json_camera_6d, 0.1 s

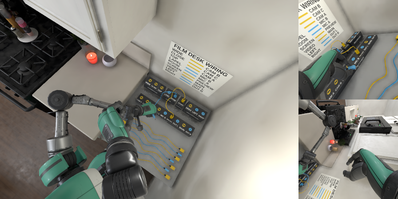R -73 42 456, 33 -35 88, -85 -52 11, 10, tips 15 29 125, 15 65 125, 6 44 74, -10 40 66, -21 39 60. L 25 98 961, 18 35 92, -90 44 0, 1, tips 15 -36 124, 16 -57 125, 7 -45 62, -10 -44 56, -22 -42 51. Base. Camera 1028, 8 -35 -93
{"right": {"position": [-0.073, 0.042, 0.456], "rotation": [-0.417, 0.783, 0.462, -0.848, -0.518, 0.112], "gripper": 0.010, "thumb": [0.015, 0.029, 0.125], "index": [0.015, 0.065, 0.125], "middle": [0.006, 0.044, 0.074], "ring": [-0.010, 0.040, 0.066], "little": [-0.021, 0.039, 0.060]}, "left": {"position": [0.025, 0.098, 0.961], "rotation": [0.406, 0.823, -0.396, -0.897, 0.443, 0.001], "gripper": 0.001, "thumb": [0.015, -0.036, 0.124], "index": [0.016, -0.057, 0.125], "middle": [0.007, -0.045, 0.062], "ring": [-0.010, -0.044, 0.056], "little": [-0.022, -0.042, 0.051]}, "base": [0.000, 0.000, 0.000]}

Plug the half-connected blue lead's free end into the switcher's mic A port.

{"right": {"position": [-0.073, 0.042, 0.456], "rotation": [-0.418, 0.782, 0.462, -0.848, -0.519, 0.112], "gripper": 0.010, "thumb": [0.015, 0.029, 0.125], "index": [0.014, 0.064, 0.125], "middle": [0.006, 0.044, 0.073], "ring": [-0.010, 0.040, 0.066], "little": [-0.021, 0.039, 0.060]}, "left": {"position": [0.028, 0.083, 0.954], "rotation": [0.337, 0.905, -0.258, -0.929, 0.364, 0.063], "gripper": 0.000, "thumb": [0.017, -0.050, 0.120], "index": [0.018, -0.044, 0.121], "middle": [0.007, -0.045, 0.062], "ring": [-0.010, -0.044, 0.056], "little": [-0.021, -0.042, 0.051]}, "base": [0.000, 0.000, 0.000]}
